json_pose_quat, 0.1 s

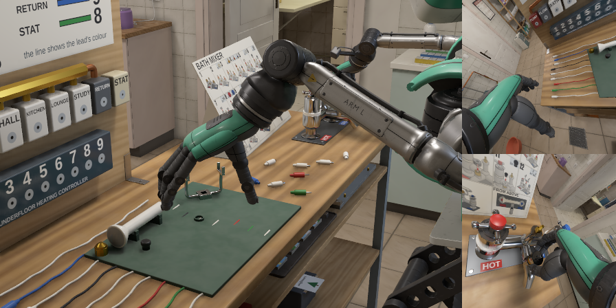R 500 -596 108, 0 0 -100, 79 -61 0, 30, tips 15 24 124, 23 69 125, 6 69 125, -10 40 66, -21 40 59. L 312 493 274, 1 0 -100, -88 -47 -1, 96, tips 15 12 123, 21 -106 124, 4 -106 125, -13 -107 122, -28 -104 102. Base. Camera -103 1175 648, 46 -81 -36, -87 -49 0
{"right": {"position": [0.500, -0.596, 0.108], "rotation": [0.000, -0.897, -0.441, 0.000], "gripper": 0.030, "thumb": [0.015, 0.024, 0.124], "index": [0.023, 0.069, 0.125], "middle": [0.006, 0.069, 0.125], "ring": [-0.010, 0.040, 0.066], "little": [-0.021, 0.040, 0.059]}, "left": {"position": [0.312, 0.493, 0.274], "rotation": [0.002, -0.859, 0.512, -0.004], "gripper": 0.096, "thumb": [0.015, 0.012, 0.123], "index": [0.021, -0.106, 0.124], "middle": [0.004, -0.106, 0.125], "ring": [-0.013, -0.107, 0.122], "little": [-0.028, -0.104, 0.102]}, "base": [0.000, 0.000, 0.000]}

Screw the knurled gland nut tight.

{"right": {"position": [0.500, -0.596, 0.107], "rotation": [0.000, -0.899, -0.437, 0.000], "gripper": 0.028, "thumb": [0.015, 0.023, 0.124], "index": [0.023, 0.067, 0.125], "middle": [0.006, 0.068, 0.125]}, "left": {"position": [0.312, 0.494, 0.273]}}
